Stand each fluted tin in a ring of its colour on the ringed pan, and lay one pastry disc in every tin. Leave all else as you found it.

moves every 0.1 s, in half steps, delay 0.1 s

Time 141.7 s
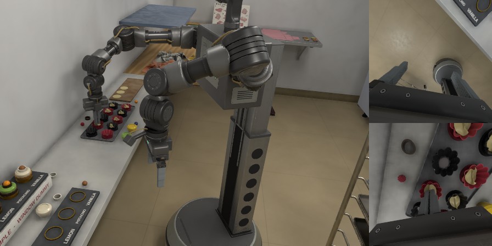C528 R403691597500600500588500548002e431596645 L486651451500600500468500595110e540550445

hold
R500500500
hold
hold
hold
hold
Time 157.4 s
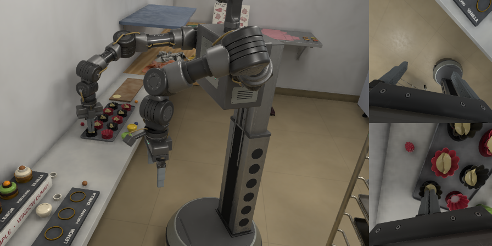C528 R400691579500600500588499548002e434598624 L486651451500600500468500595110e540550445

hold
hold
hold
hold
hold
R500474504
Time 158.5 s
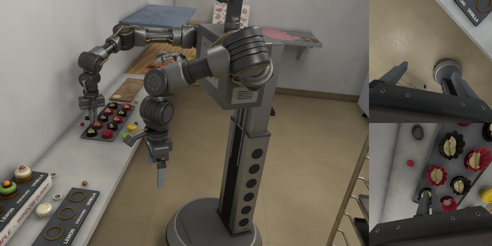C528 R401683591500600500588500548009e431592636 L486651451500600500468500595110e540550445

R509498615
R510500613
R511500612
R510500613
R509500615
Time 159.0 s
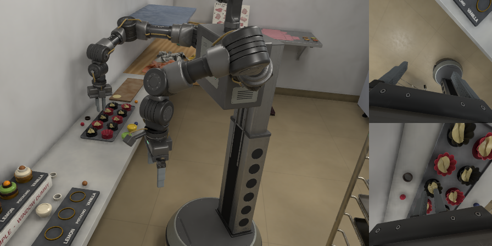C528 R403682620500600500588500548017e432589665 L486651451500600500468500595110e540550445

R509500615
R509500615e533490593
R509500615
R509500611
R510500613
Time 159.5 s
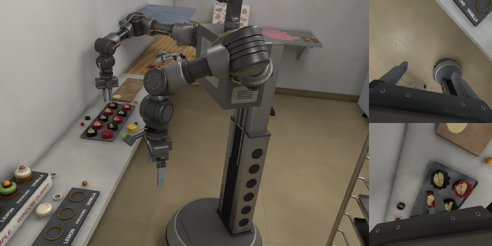C528 R406682649500600500588500548017e439588690 L486651451500600500468500595110e540550445

R509500615500500500500
R509502615
R510504609
R509506602e542498551
R506510585
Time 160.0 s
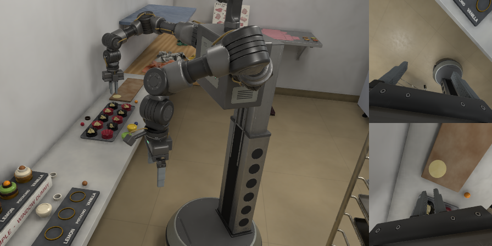C528 R408683677500600500588500548017e451589709 L486650451500600500468500595110e540550445

R503510559
R502508532
hold
hold
hold
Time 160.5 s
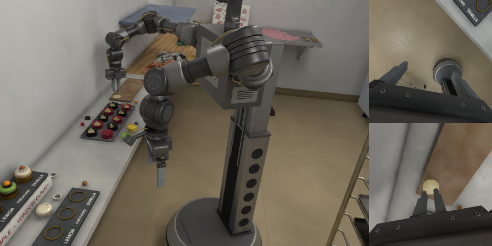C528 R409685688500600500588500548017e457589715 L486651451500600500468500595110e540550445

hold
R500518500
R502536501
R502540501
R500530500
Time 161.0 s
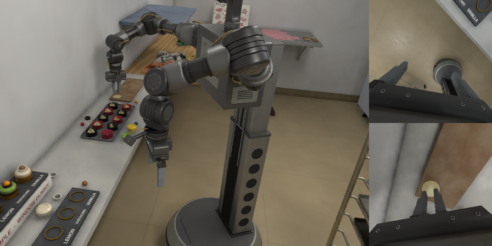C528 R409689688500600500588500548017e456590714 L486651451500600500468500595110e540550445

R498520499
R500514500500500500483
R501508498
hold
hold
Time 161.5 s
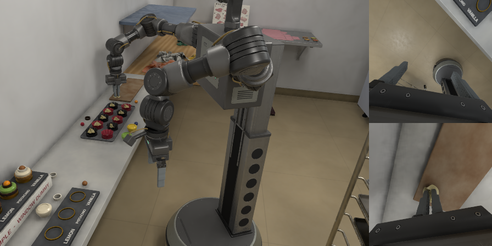C528 R409693688500600500588500548002e455593713 L486651451500600500468500595110e540550445

hold
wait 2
R501478498500500500507
R502452487
R502440454
R509450418e478472476
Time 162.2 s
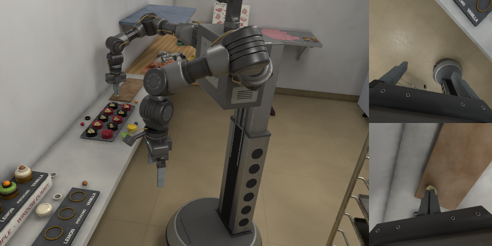C528 R409689687500600500588500548002e456591714 L486651451500600500468500595110e540550445

R512468392
R509486384
R511498381
R510502383
R512500384e454496425
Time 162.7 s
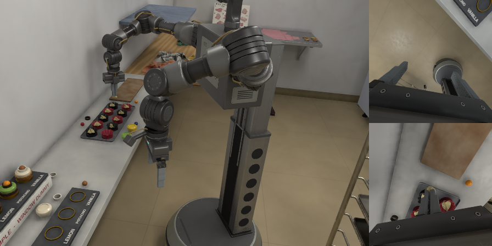C528 R411682662500600501588500548002e447587703 L486651451500600500468500595110e540550445

R511500381
R512498382
R511500381
R511500381
R510500383
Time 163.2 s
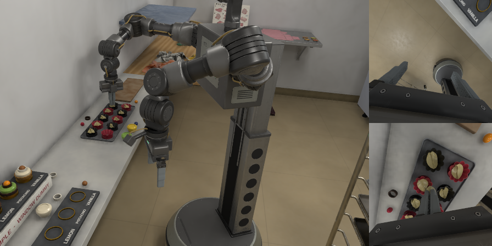C528 R414682632500600500588500548002e436588682 L486651451500600500468500595110e540550445

R512500384e475500399
R511498381
R510498383
R512500384
R511504385e498490388
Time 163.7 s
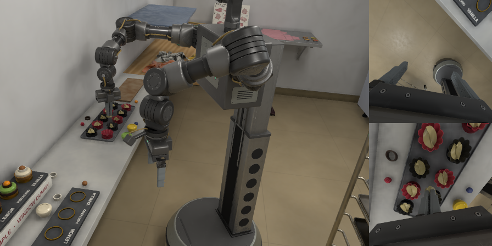C528 R416682602500600500588500548002e431589656 L486651451500600500468500595110e540550445

R510506392e506486390
R509508413
R506510436
R502506468
R500502491
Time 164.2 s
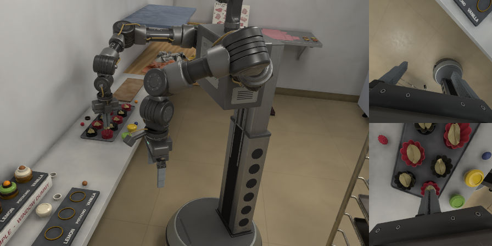C528 R419683578500600501588500548002e432589631 L486651451500600500468500595110e540550445

R499500502
hold
hold
R502522501500500500490
R502542501
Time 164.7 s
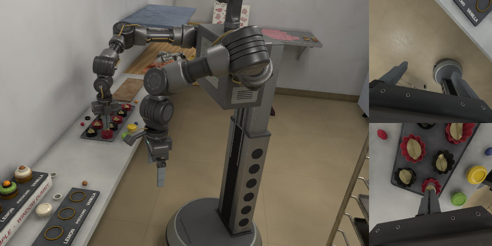C528 R419684576500600500588500548002e432589630 L486651451500600500468500595110e540550445

R501544503
R499530502500500500510
R500516500500500500507
hold
R502502501
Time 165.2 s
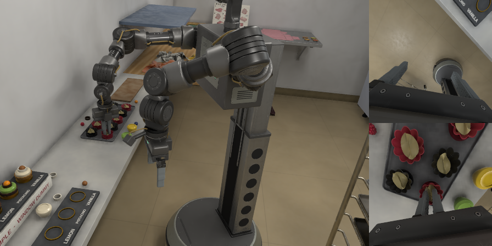C528 R419692577500600500588500548012e433595629 L486651451500600500468500595110e540550445

hold
R499500502
hold
hold
hold
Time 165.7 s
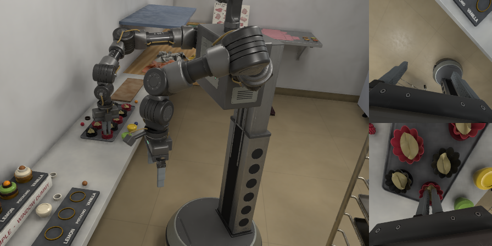C528 R419692577500600500588500548008e433595629 L486651451500600500468500595110e540550445

hold
R500476500
R504452500
R517426497
R538416496500498500540e500438509
R556414494500494500540e505418504
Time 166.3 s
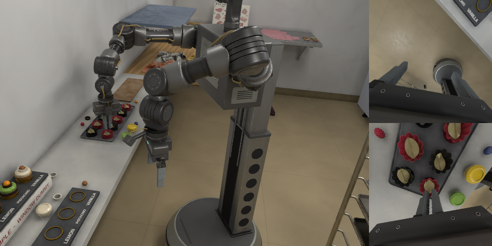C528 R421682576500600500588500548008e432590631 L486651451500600500468500595110e540550445

R571424492501494498540e507426499
R578436491501494498540e509440495
R573442491501494498540e513438491
R562456492501494498540e513444491
R545468495501496498540
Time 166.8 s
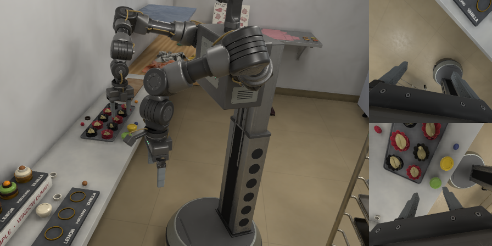C528 R438664574500600500585500553067e434572631 L486651451500600500468500595110e540550445

R526484497500498500536
hold
R500500500
hold
hold
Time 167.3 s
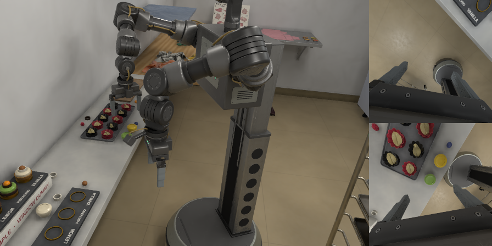C528 R442661574500600500584500554110e436567629 L486651451500600500468500595110e540550445

hold
hold
hold
hold
hold
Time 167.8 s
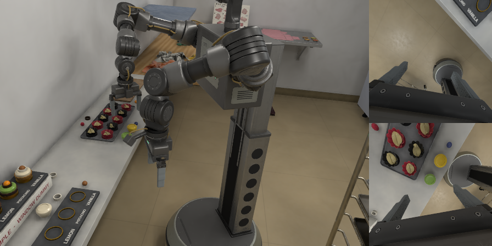C528 R442661573500600500584500554110e436568629 L486651451500600500468500595110e540550445

hold
hold
hold
hold
hold
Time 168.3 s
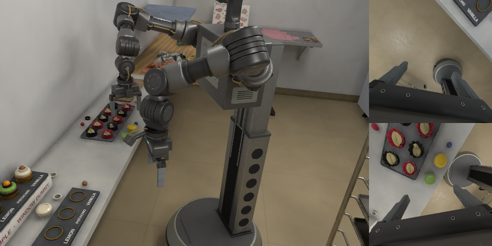C528 R442661573500600500584500554110e436568629 L486651451500600500468500595110e540550445

done
